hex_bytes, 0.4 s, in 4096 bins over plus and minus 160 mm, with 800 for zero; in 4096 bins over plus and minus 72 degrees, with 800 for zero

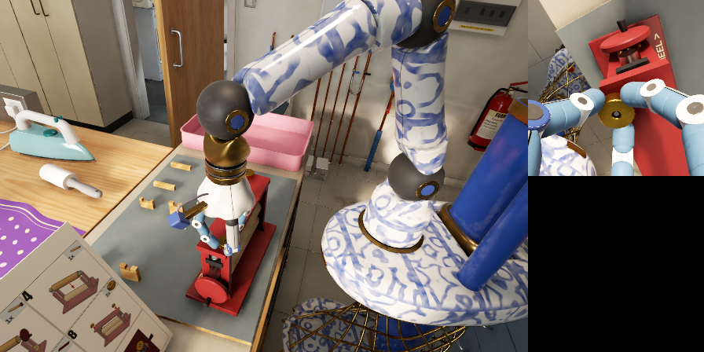R -34 420 363, 1 100 0, -33 0 94, 22, tips 0 -18 147, 18 2 146, -13 15 146. Base. Camera 621, 5 60 80, 100 -8 0

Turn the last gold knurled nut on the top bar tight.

8038037FD800800800C888007A57FD84583F8067B2814804800800800
